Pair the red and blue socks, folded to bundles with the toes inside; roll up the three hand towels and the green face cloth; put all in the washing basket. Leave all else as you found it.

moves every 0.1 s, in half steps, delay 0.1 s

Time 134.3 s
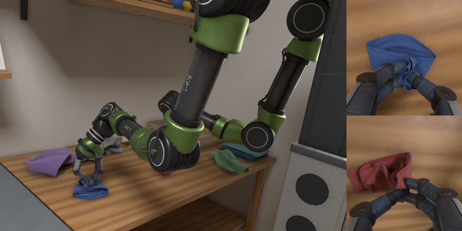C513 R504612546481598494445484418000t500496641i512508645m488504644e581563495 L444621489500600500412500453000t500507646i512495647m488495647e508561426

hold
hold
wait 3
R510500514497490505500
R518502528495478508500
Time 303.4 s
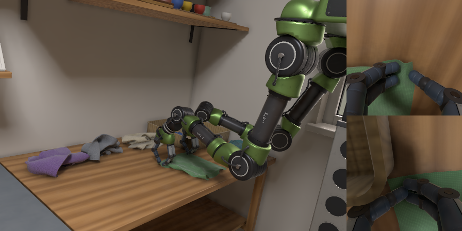C513 R535627611506600506573500432000t500497638i512506642m488507642e628585574 L504627568501600500415501553009t500512642i512487644m488486644e576591497

R506502494t500494504i500503502m500503502 L506500494i500513496m500513496
R508504495t500497501i500502501m500504502 L508502495t500490496i500510497m500510497
R508506495t500504498i500496499m500499500 L507504497t500489495i500510496m500511496
R508506495t500512495i500490497m500493498 L507504497t500488495i500511496
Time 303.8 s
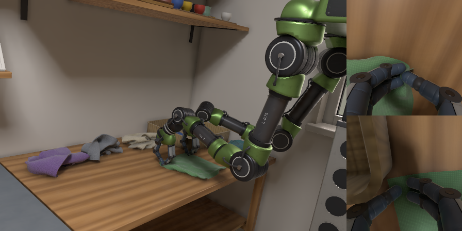C513 R535627610505600506573500432006t500488644i512512645m488510644e628586574 L505628567501600500415501553000t500505639i512494642m488493643e577591496

R508504495t500520490i500484493m500487495 L507506497m500511496
R508504495t500518490i500485493m500487495 L507506497t500488494m500511495
Rt500513493i500488495m500489496 L508506495t500487494i500511495m500512495
R500500500t500491506i500505504m500505504 L500500500500500500500
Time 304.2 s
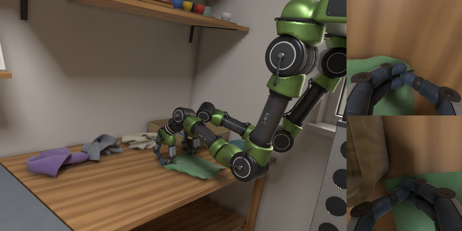C513 R537628609505600506573500432000t500499639i512504643m488504642e629586574 L506628567500600500415500553000t500505640i512494643m488494643e577591496

R500498500t500492507i500503504m500504505 L500500500i500512495
Rt500495505i500501503m500503504 Lt500486493m500513494
Rt500500502i500498501m500501503 L500500500
Rt500502501i500496500m500499502
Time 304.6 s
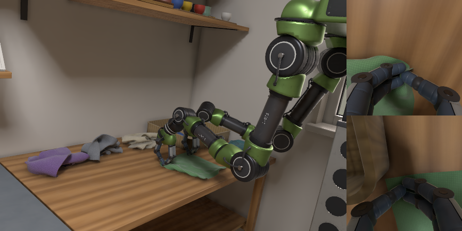C513 R536627609505600506573500432000t500494644i512506646m488504645e629586574 L506627567501600500415500553000t500504640i512494643m488494644e577591496

Rt500500501i500498500m500501502 Li500513494
R503504499497500501500t500494501i500505500m500508502
R503500499495500504500t500495500i500503500m500507501
R503494499491500506500t500490500i500507500m500512501
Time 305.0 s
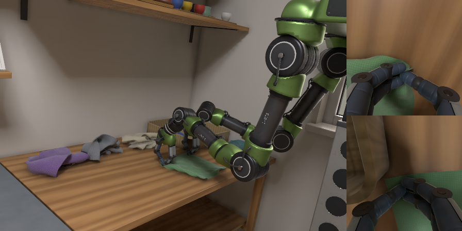C513 R536627609505600505573500432000t500493645i512506647m488504645e629586574 L506627567501600500415500553000t500504640i512494643m488494644e577591496

R503490499490500508500t500493501i500502500m500509502
R503488499491500506500t500490501i500507500m500511501
R504492498t500499500i500503500m500502500
Rt500497500i500507500m500503500
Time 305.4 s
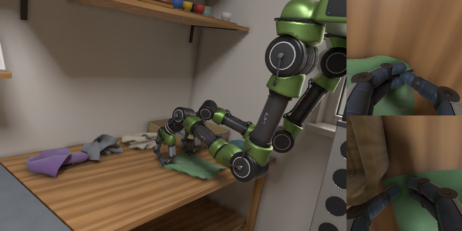C513 R536625609501600500573500432013t500483646i512511647m488516647e631587574 L506627567501600500415500553000t500504640i512494643m488494644e577591496

R504498498
Rt500499500m500501500
hold
Rt500498500i500503500m500503500
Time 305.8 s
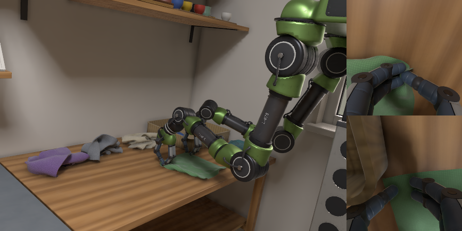C513 R537625609501600500573499432018t500482646i512517647m488517647e631587574 L506627567501600500415500553000t500504640i512494643m488494644e577591496

R502498497
Rt500498500
Rm500500499
Rt500497500i500503500m500503500
hold
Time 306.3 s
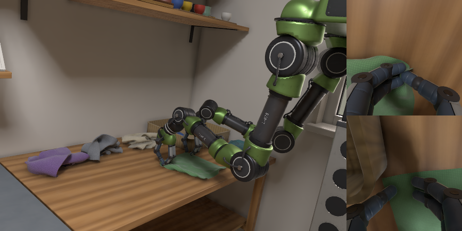C513 R537625609501600500573499432022t500480646i512519647m488519647e631587574 L506627567501600500415500553000t500504640i512494643m488494644e577591496

R503500499
Rm500501500
Rt500497500i500503500m500503500
R502500497
hold
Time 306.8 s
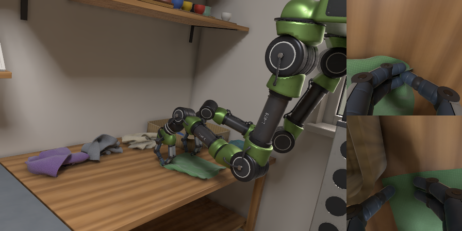C513 R537625608501600500573499432028t500477646i512522647m488522647e631587574 L506627567501600500415500553000t500504640i512494643m488494644e577591496

hold
hold
R503502499
R503506499
R502508501
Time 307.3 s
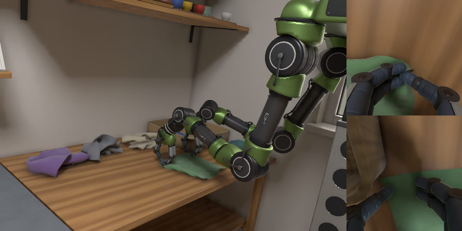C513 R537625608501600500573499432033t500475646i512524647m488525647e631587574 L506627567501600500415500553000t500504640i512494643m488494644e577591496

hold
R500502500
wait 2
Rt500499500
R501502498
R501504498
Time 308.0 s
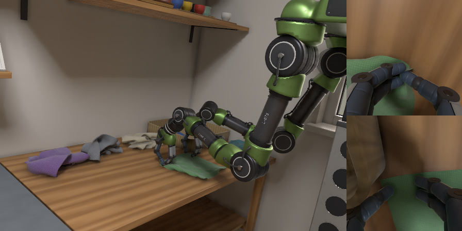C513 R537627608500600500573500432032t500475645i512524647m488525647e632587574 L506627567501600500415500553000t500504640i512494643m488494644e577591496

R503506499
hold
R503506499
R503506499500500500500t500501500i500499500m500499500
Rt500504499i500496499m500496499
Rt500508498i500493498m500493498
Rt500510497i500492498m500492498
Rt500510497i500492498m500492498
R504504498t500509497i500492498m500492498
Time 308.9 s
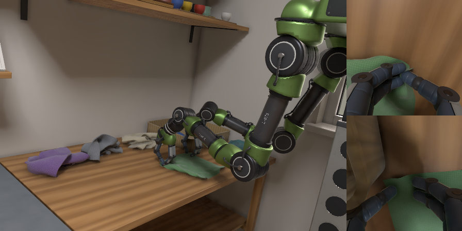C513 R537627608500600500573500432023t500480644i512520645m488520645e632587574 L506627567501600500415500553000t500504640i512494643m488494644e577591496

R504504498t500505499i500495499m500495499
Rt500500501i500499501m500498501
R501504498t500497503i500501502m500501502
R501506498t500496502i500502502m500502502
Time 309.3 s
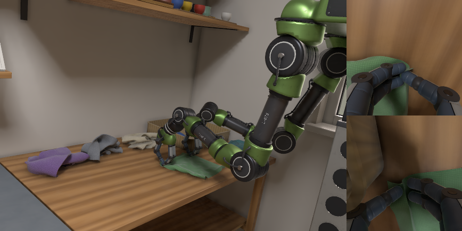C513 R537627608500600500573500432007t500489642i512513644m488513644e632587574 L506627567501600500415500553000t500504640i512494643m488494644e577591496

Rt500497502
Rt500497502
R503506499t500496502i500503502m500502502
Rt500495502i500504502m500503502
Rt500494502i500505502m500505502
Rt500493502i500506502m500506502
hold
